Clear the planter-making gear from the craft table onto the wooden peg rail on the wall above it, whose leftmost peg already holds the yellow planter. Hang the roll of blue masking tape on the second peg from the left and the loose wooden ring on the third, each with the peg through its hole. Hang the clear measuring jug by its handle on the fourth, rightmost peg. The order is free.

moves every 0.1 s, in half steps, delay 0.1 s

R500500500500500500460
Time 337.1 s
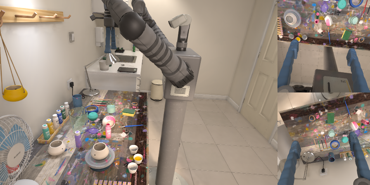C523 R498545563500600500490500400124e525512635 L463545487500600500510500600124e494509415

R500506502500502500460
R501516504502506499460
R502532509503514495500
R505552515506522493460
R505572522509530490460
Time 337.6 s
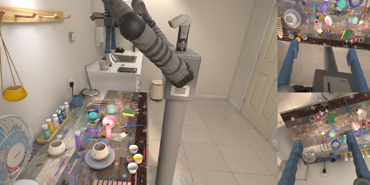C523 R498548564501600501486501401087e524514636 L463545487500600500510500600124e494509415

R508590529509536488462
R509602531512542486500
R509610531512546486500
R509612531512546486500
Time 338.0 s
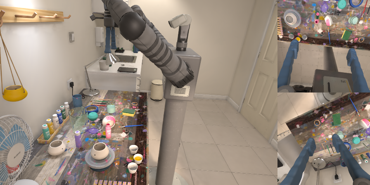C523 R499562568508600505467508406044e521522640 L463545487500600500510500600124e494509415

R509612531512546486500
R509612533512546484500
R509612533512546484500
R511612533512548484500
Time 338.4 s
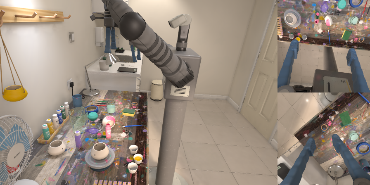C523 R501580573518598508445517418044e519532644 L463545487500600500510500600124e494509415

R511612531512546486500
R511612531512546486500
R509612531513546487500
R509612531513546487500
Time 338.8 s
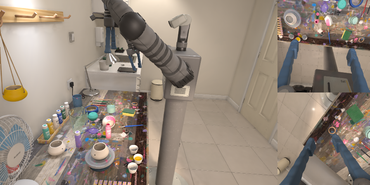C523 R502598578528595509428527436044e519543648 L463545487500600500510500600124e494509415

R509612531513548487500
R509612531512546486500
R509612531512546486500
R509612531512546486500
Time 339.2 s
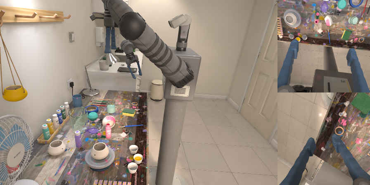C523 R504615583538592507417537458044e520554651 L463545487500600500510500600124e494509415

R509612531512546486500
R509610531513546487500
R509610531513546487500
R508604529511544488500
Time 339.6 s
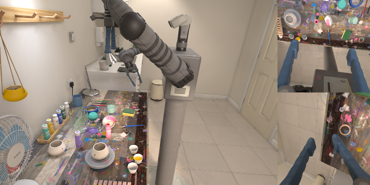C523 R505633588547588502413546483044e523564654 L463545487500600500510500600124e494509415

R507594524511540490500
R506576520508532492500
R505556515506524493500
R502534509505514497500
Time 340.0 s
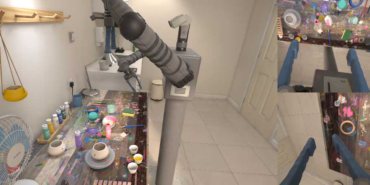C523 R506648591552585496415552504044e525571655 L463545487500600500510500600124e494509415

R501518504
hold
hold
R500500500500500500500
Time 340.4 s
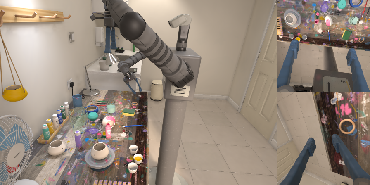C523 R506651592553585495416553508044e526572655 L463545487500600500510500600124e494509415

hold
R500502500
R500516500
R500536500
R500564502
R500588502
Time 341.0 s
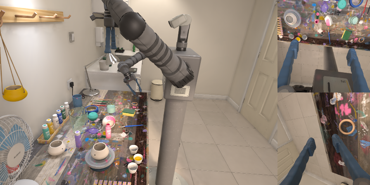C523 R506654592553585495416553508044e525574654 L463545487500600500510500600124e494509415

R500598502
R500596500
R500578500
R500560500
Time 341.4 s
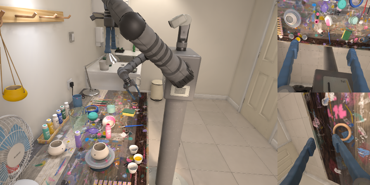C523 R506668592554584495416554508044e523581652 L463545487500600500510500600124e494509415

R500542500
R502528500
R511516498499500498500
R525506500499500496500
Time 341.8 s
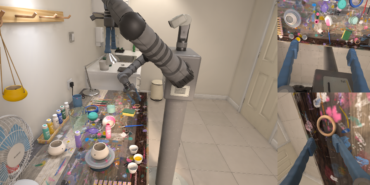C523 R506675592553585495416553508044e522583651 L463545487500600500510500600124e494509415

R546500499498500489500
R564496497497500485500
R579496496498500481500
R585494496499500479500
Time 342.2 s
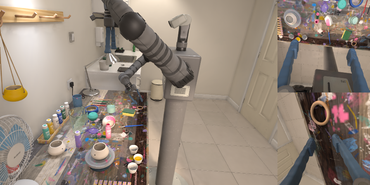C523 R513675592558581494419558508044e525584652 L463545487500600500510500600124e494509415

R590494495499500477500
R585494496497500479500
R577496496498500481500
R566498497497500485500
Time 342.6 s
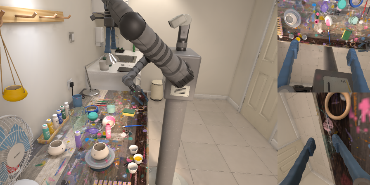C523 R527675591567574494426567507044e528586654 L463545487500600500510500600124e494509415

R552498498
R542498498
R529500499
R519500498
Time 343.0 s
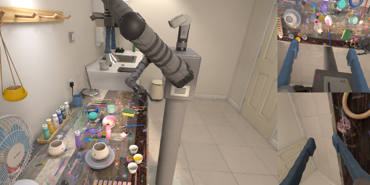C523 R536674591570571493430571507044e531586655 L463545487500600500510500600124e494509415

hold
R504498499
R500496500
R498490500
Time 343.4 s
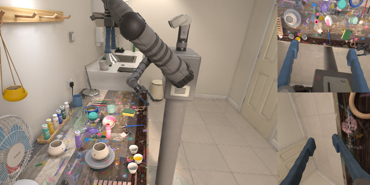C523 R537674591570571493430571507044e532586655 L463545487500600500510500600124e494509415

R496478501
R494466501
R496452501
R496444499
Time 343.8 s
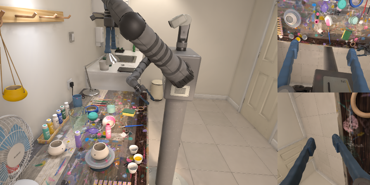C523 R537671591570571493430571507044e532584656 L463545487500600500510500600124e494509415

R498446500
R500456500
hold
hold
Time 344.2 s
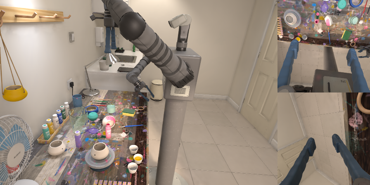C523 R536663591570571493429570507044e534581657 L463545487500600500510500600124e494509415

R500496500
hold
hold
R500500498500502500492
R502502492500506500500
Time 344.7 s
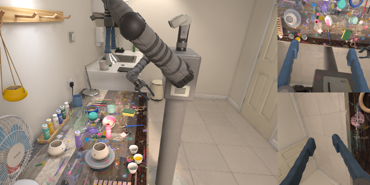C523 R536662591570571493430571507044e534580657 L463545487500600500510500600124e494509415

R506502485498510500500
R510504474494518499500
R516506461490528498500
R523510448486538497500
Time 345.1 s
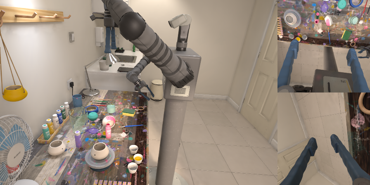C523 R537662588570570488430571510036e536581658 L463545487500600500510500600124e494509415

R527512441484544496500
R525512438484548496500
R525512438484552496500
R524512444484552496500
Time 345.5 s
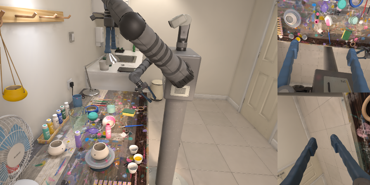C523 R541664579566567467435574520036e545583661 L463545487500600500510500600124e494509415

R523512448482552496500
R521512454482552496500
R518512459482552496500
R517512465482552498500
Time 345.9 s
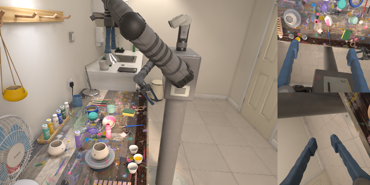C523 R545666571555561444444578530036e555582663 L463545487500600500510500600124e494509415

R515510471484552498500
R514510475484552496500
R513510480484552496500
R510512486482552496500
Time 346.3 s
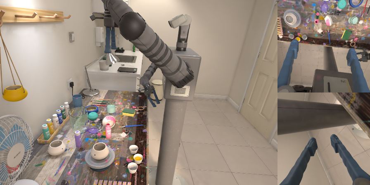C523 R547668566538555425455582537036e565579664 L463545487500600500510500600124e494509415

R510512492482552496500
R509512498484552496500
R507512504484552496500
R504512507484550496500
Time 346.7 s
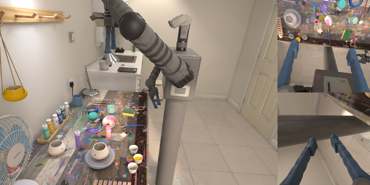C523 R549669564516546413468586540036e572575665 L463545487500600500510500600124e494509415

R503514513484550496500
R502514519484552496500
R501512523484552496500
R499512531484552496500
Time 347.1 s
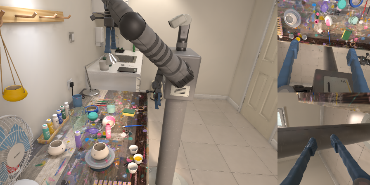C523 R550671566493538408481590539036e574575665 L463545487500600500510500600124e494509415

R496512534484552496500
R495512540484552496500
R493512546484552496500
R493514554484552496500
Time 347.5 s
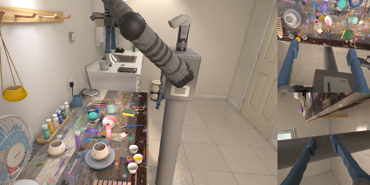C523 R549673571468530410494594534036e575578664 L463545487500600500510500600124e494509415

R492514558484552496500
R493514562484552496500
R492512568486552497500e498540493
R491512572484552496500
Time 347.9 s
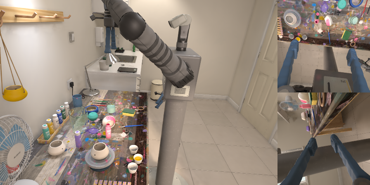C523 R548675580445524420505597526036e576583663 L463545487500600500510500600124e494509415

R490512576484552496500
R491512574486548497500
R492510568488542497500
R493508554490532498500
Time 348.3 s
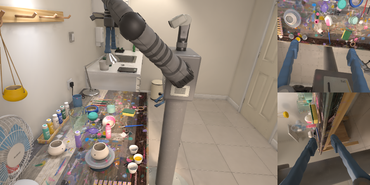C523 R547677592426519436512598515036e576589662 L463545487500600500510500600124e494509415

R493506537492524498500
R497504522
R498502510498508500500
R499500504
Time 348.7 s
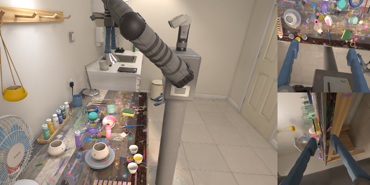C523 R546678598418518445515598510036e576591661 L463545487500600500510500600124e494509415

hold
hold
hold
R502496499501496502508
R507490496503490503500
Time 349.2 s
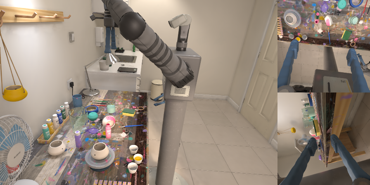C523 R546678598418518446515598510036e576591661 L463545487500600500510500600124e494509415

R513482491507482504500
R518472486509474504500
R523464481513466507500
R528458478516458510500
